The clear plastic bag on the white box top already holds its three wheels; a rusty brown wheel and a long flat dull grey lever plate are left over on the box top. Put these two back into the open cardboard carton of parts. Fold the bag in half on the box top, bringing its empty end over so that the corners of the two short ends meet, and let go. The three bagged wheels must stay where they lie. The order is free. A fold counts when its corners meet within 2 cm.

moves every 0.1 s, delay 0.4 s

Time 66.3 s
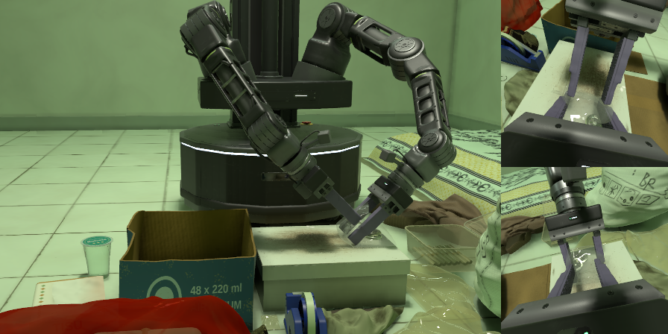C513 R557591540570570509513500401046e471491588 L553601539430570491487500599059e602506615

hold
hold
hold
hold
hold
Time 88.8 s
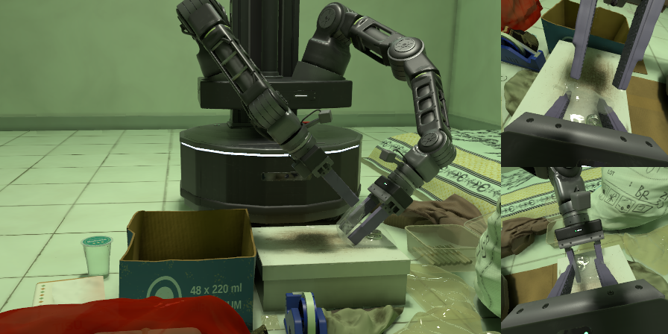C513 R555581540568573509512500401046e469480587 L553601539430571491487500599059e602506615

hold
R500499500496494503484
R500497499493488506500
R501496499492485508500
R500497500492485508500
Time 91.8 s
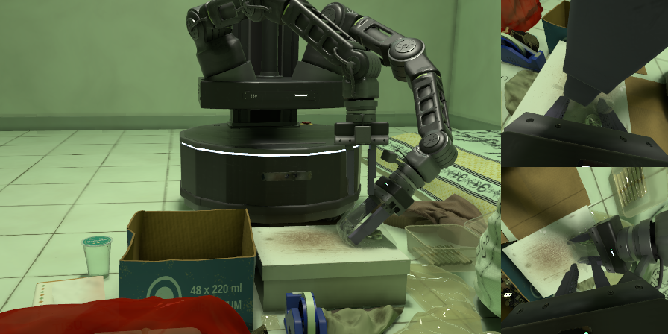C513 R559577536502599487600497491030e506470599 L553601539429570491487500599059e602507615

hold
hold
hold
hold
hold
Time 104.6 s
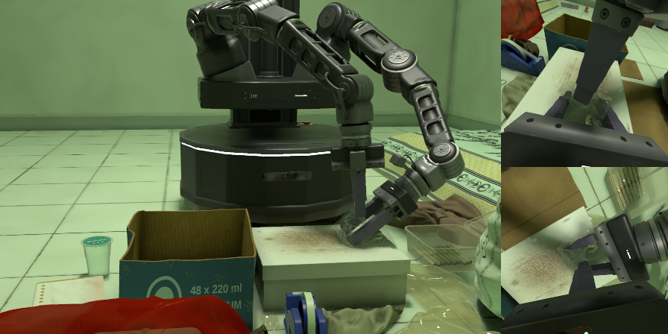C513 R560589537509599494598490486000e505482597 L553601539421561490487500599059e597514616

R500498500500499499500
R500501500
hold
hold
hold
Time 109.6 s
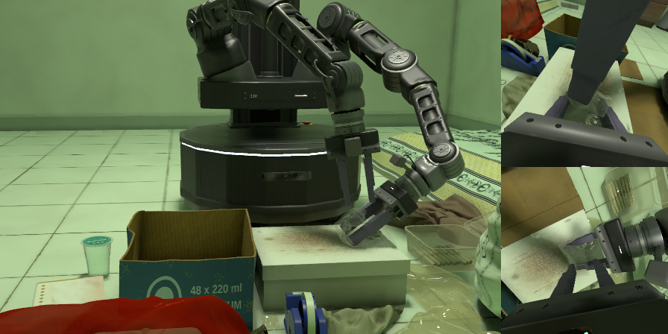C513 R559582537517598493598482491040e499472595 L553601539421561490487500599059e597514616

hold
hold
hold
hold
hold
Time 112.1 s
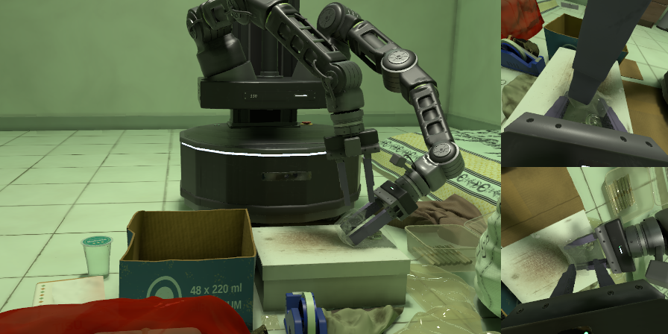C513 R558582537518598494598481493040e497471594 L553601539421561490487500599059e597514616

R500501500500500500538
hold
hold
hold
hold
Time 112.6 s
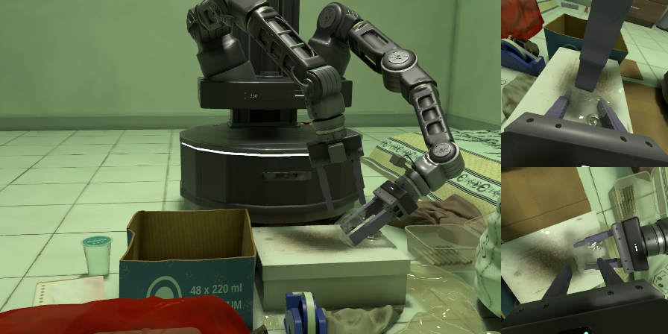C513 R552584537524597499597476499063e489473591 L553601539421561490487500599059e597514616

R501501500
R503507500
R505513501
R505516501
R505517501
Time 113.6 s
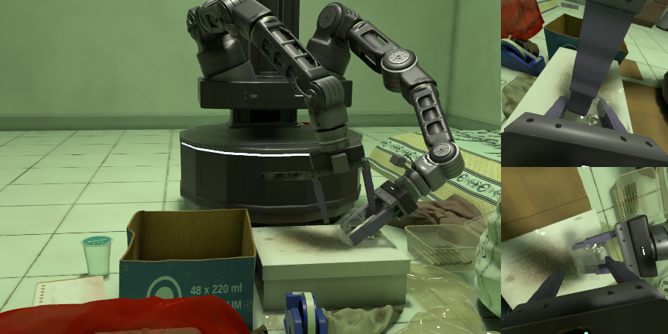C513 R554590538524597499597476499092e492479592 L553601539421561490487500599059e597514616

R500503499
hold
hold
hold
hold
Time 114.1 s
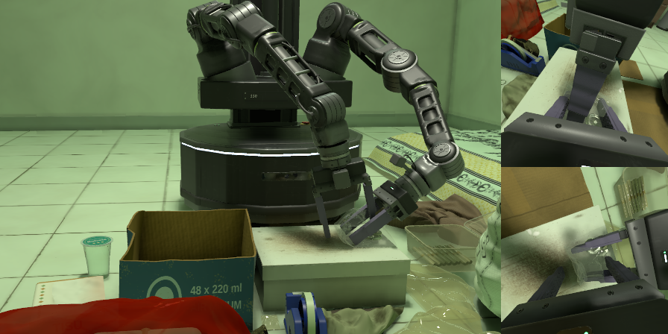C513 R555598538524597499597476499092e494486592 L553601539421561490487500599059e597514616

hold
hold
hold
hold
hold
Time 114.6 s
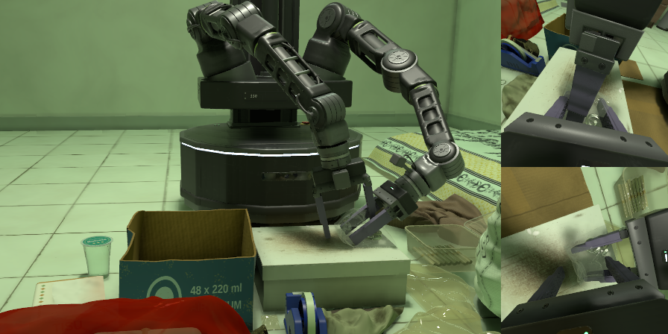C513 R555598537524597499597476499092e494486592 L553601539421561490487500599059e597514616

hold
hold
hold
hold
hold
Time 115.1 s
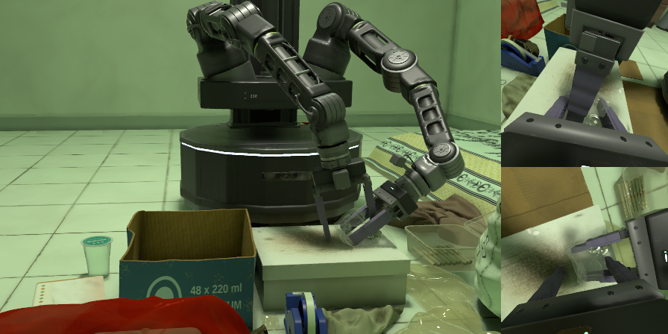C513 R555598537524597499597476499092e494486592 L553601539421561490487500599059e597514616

hold
hold
R495500500
R489498499501500501500
R488495498501500504500
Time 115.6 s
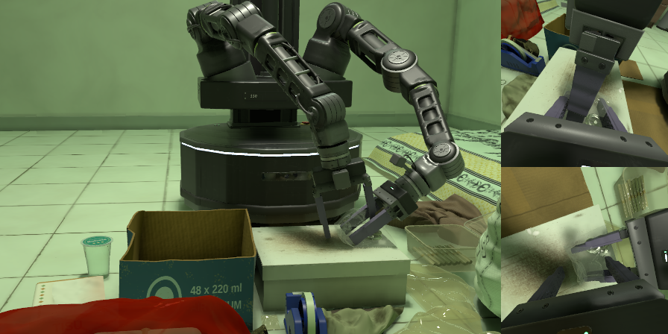C513 R555598537524597499597476499092e494486592 L553601539421561490487500599059e597514616

R490491499500500507500
R490489499500500509500
R488490499500500510500
R487491498500500510500
R486491498501500510500
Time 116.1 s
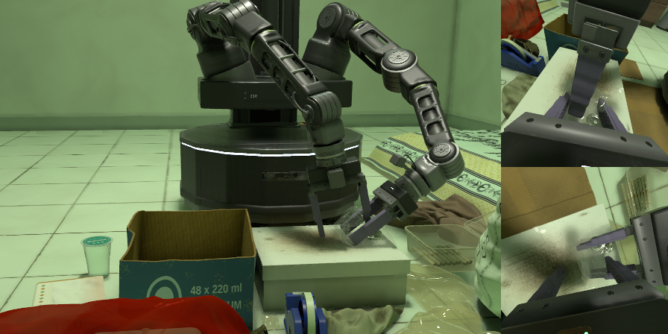C513 R552597537522598500598478499092e493484592 L553601539421561490487500599059e597514616

R485493498501500510500
R484494499500500511500
R483495499499500512500
R485497498499500511500
R491499499499500507500
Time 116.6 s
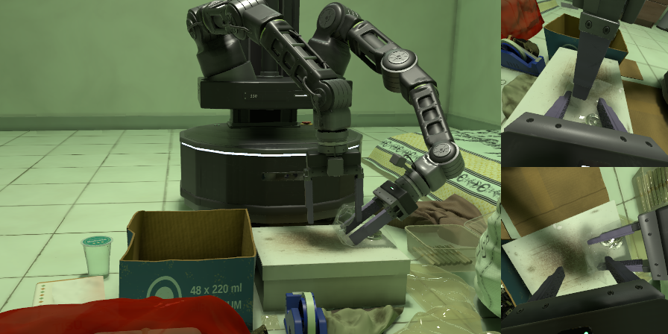C513 R545591536504600500600496498092e498481594 L553601539421561490487500599059e597514616

hold
hold
hold
hold
hold
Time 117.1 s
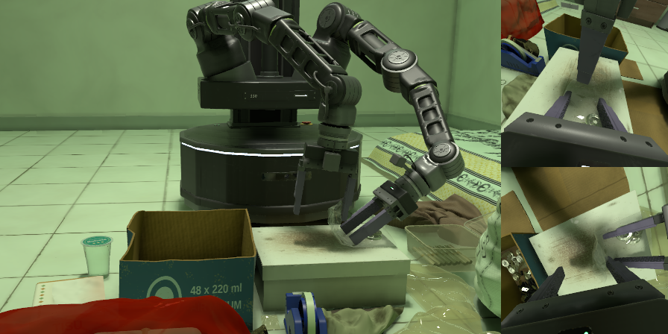C513 R537589535486599498599514498092e503482596 L553601539421561490487500599059e597514616

hold
hold
hold
hold
hold
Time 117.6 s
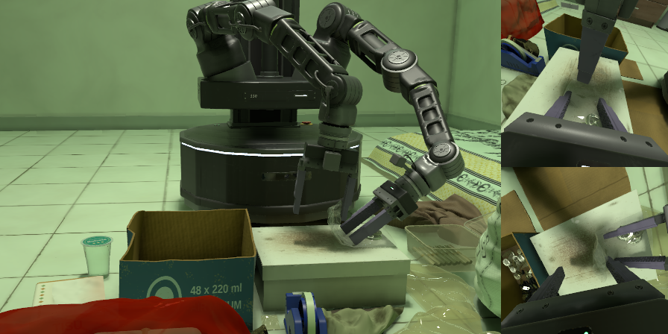C513 R537589535486599498599514498092e503482596 L553601539421561490487500599059e597514616

hold
hold
hold
hold
hold
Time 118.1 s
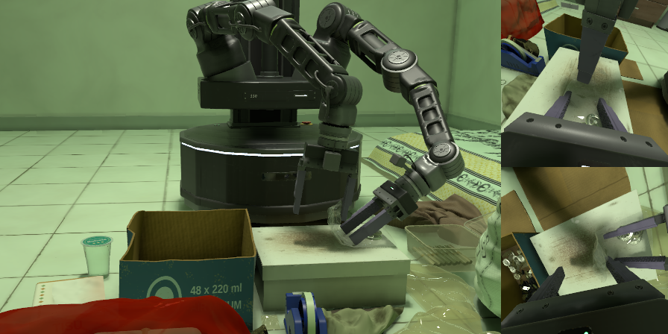C513 R537589535486599498599514498092e503482596 L553601539421561490487500599059e597514616

hold
hold
hold
hold
hold
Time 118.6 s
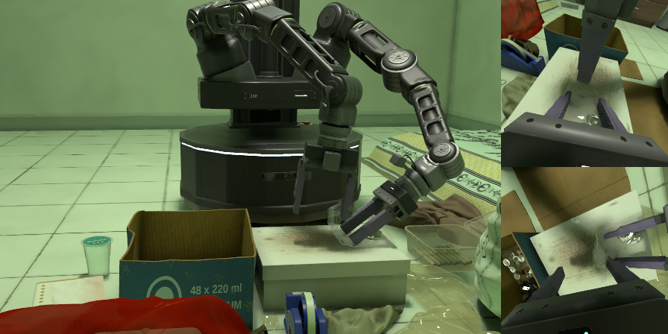C513 R537589535486599498599514498092e503482596 L553601539421561490487500599059e597514616

hold
hold
hold
hold
hold
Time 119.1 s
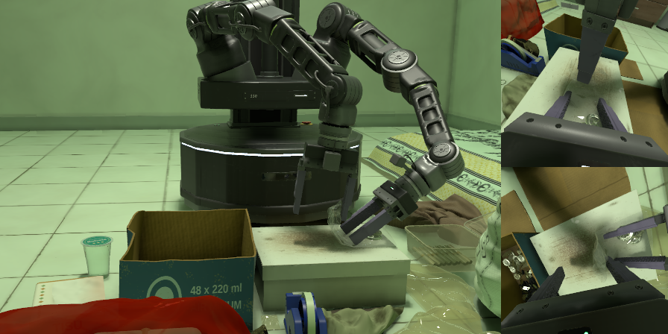C513 R537589535486599498599514498092e503482596 L553601539421561490487500599059e597514616

hold
hold
hold
hold
hold
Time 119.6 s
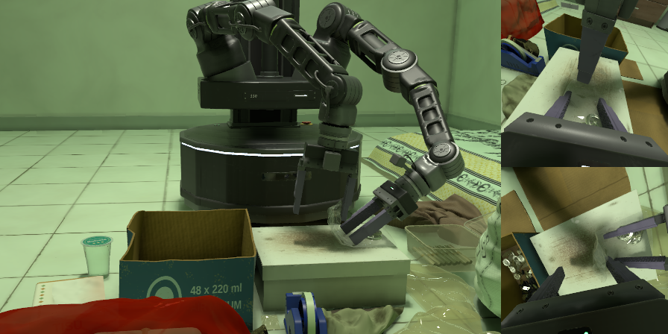C513 R537589535486599498599514498092e503482596 L553601539421561490487500599059e597514616

hold
hold
hold
hold
hold
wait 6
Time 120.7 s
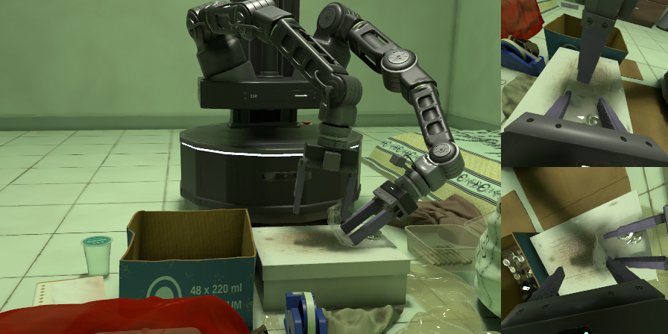C513 R537589535486599498599514498092e503482596 L553601539421561490487500599059e597514616

hold
hold
hold
hold
hold
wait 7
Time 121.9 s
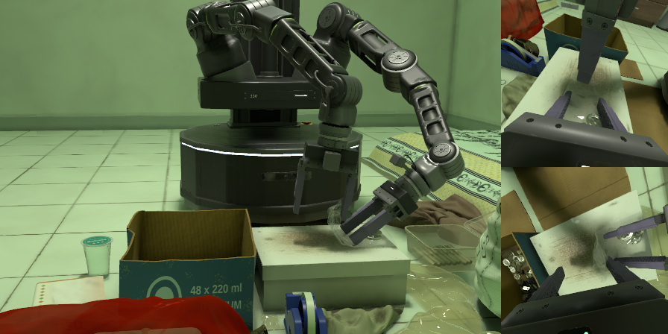C513 R537589535486599498599514498092e503482596 L553601539421561490487500599059e597514616

hold
hold
hold
hold
hold
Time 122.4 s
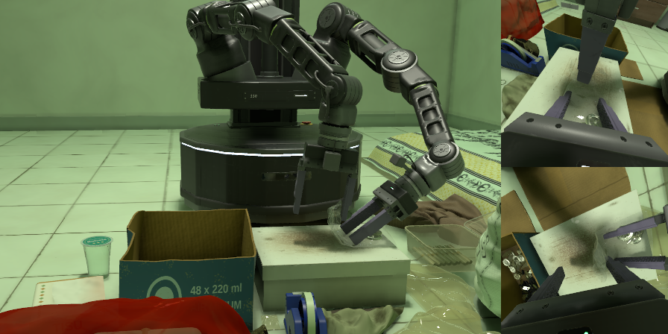C513 R537589535486599498599514498092e503482596 L553601539421561490487500599059e597514616

hold
hold
hold
hold
hold
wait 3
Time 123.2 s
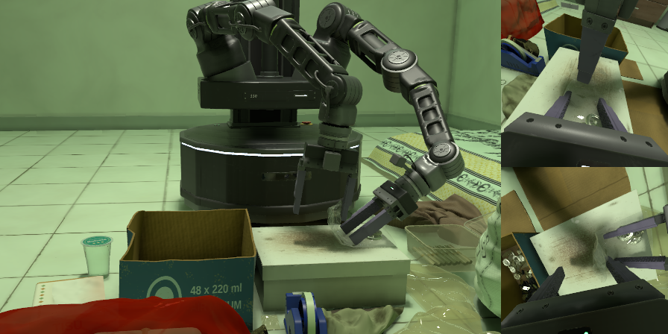C513 R537589535486599498599514498092e503482596 L553601539421561490487500599059e597514616

hold
hold
hold
hold
hold
hold
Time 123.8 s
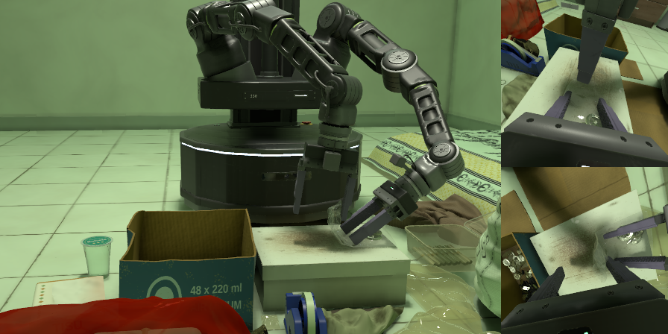C513 R537589535486599498599514498092e503482596 L553601539421561490487500599059e597514616

hold
hold
R499501500
R493501500500499502500
R487501500500497504500
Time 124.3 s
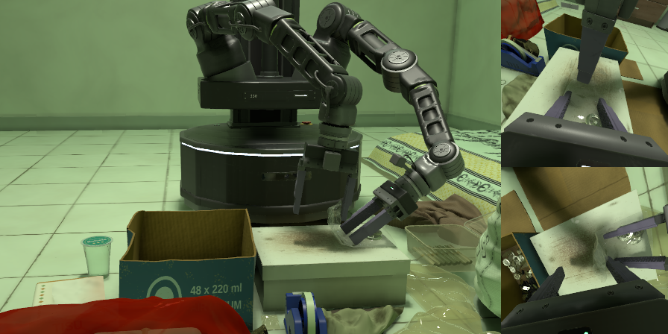C513 R537589535486599498599514498092e503482596 L553601539421561490487500599059e597514616

R485502501500496505500
R485504502500495506500
R485506502500495505500
R486507502500495504500
R487507501500495503500
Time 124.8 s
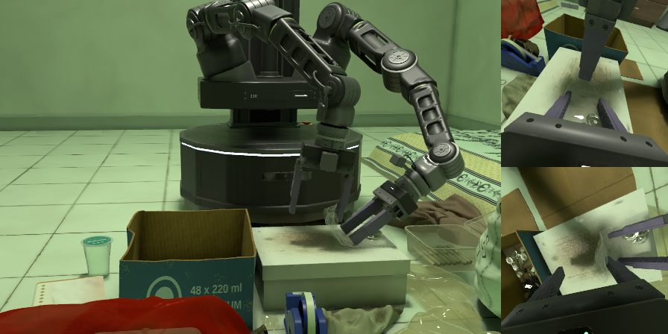C513 R534589535483599498599517500092e502481596 L553601539421561490487500599059e597514616

R489507500500495502500
R493505500
hold
hold
hold
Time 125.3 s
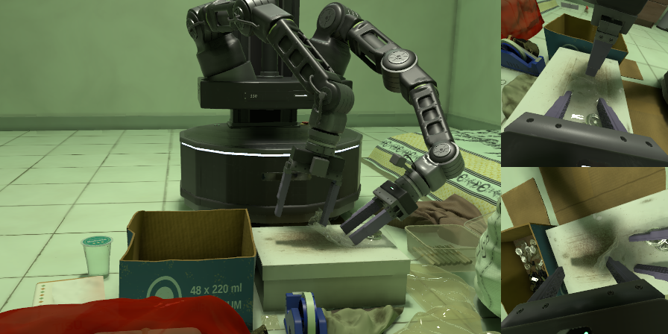C513 R526592536476597496596525510092e502479596 L553601539421561490487500599059e597514616

hold
hold
hold
hold
hold
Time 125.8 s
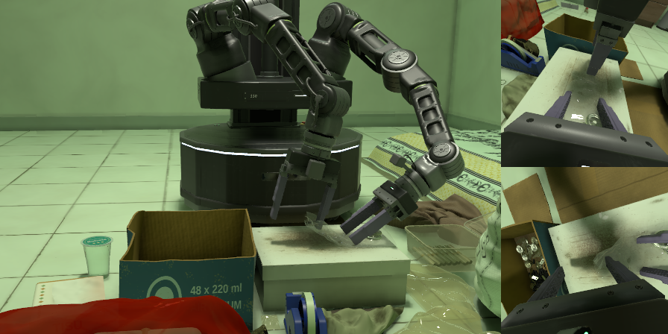C513 R524593536475597495596525512092e501479595 L553601539421561490487500599059e597514616

hold
hold
hold
hold
hold
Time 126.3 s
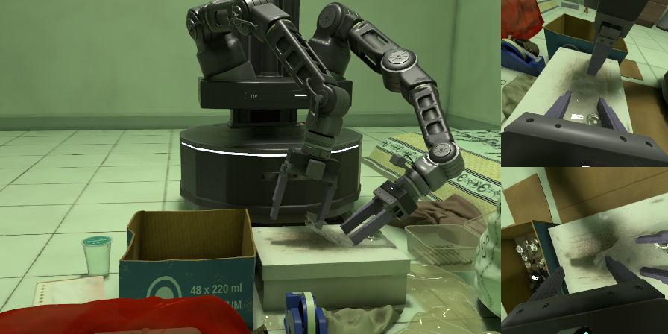C513 R524593536475597495596525512092e501479595 L553601539421561490487500599059e597514616

hold
hold
hold
hold
hold
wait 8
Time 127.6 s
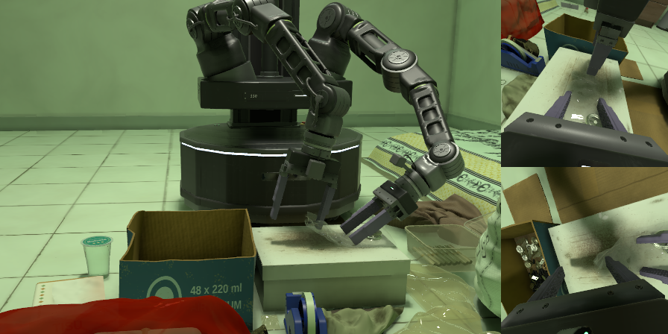C513 R524593536475597495596525512092e501479595 L553601539421561490487500599059e597514616

hold
hold
hold
hold
hold
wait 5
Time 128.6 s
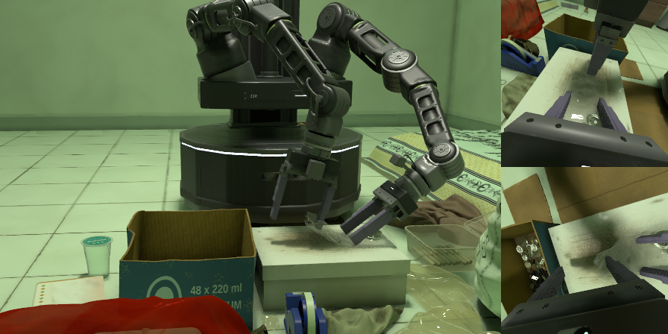C513 R524593536475597495596525512092e501479595 L553601539421561490487500599059e597514616

hold
hold
hold
hold
hold
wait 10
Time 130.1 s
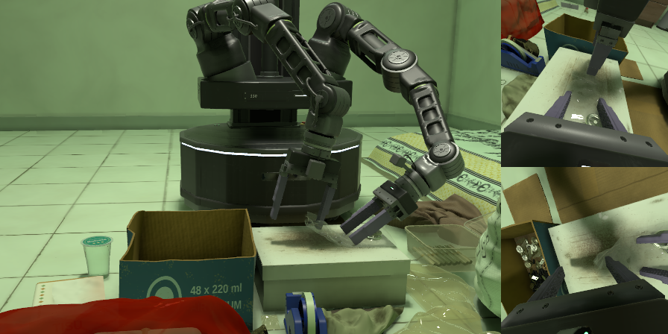C513 R524593536475597495596525512092e501479595 L553601539421561490487500599059e597514616

hold
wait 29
R498506500501500499500
R496512501502500497500
R495514501502500495500
R497513501501500494500
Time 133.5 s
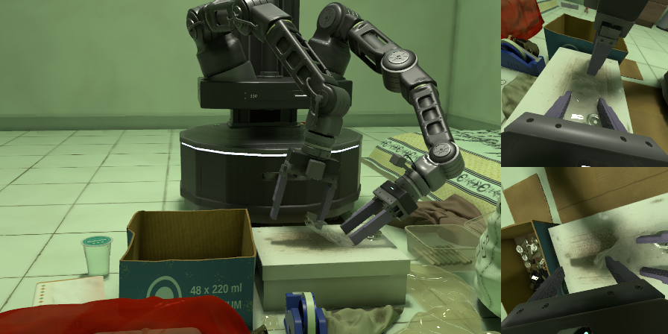C513 R524593536475597495596525512092e501479595 L553601539421561490487500599059e597514616

R497512500501500495500e486502494
R497510500501500495500
R493507500
R489503500
R487501500
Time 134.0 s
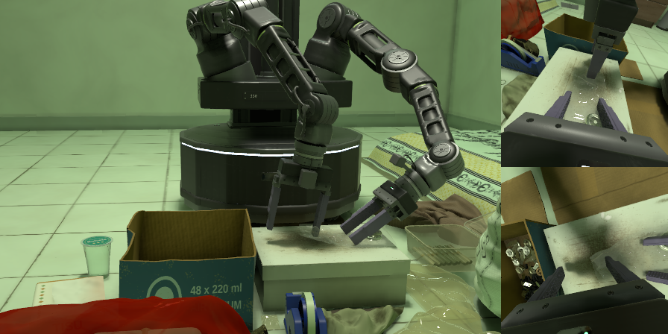C513 R522599537482598498598518513092e497481594 L553601539421561490487500599059e597514616

R487501500
R492501499
hold
hold
hold
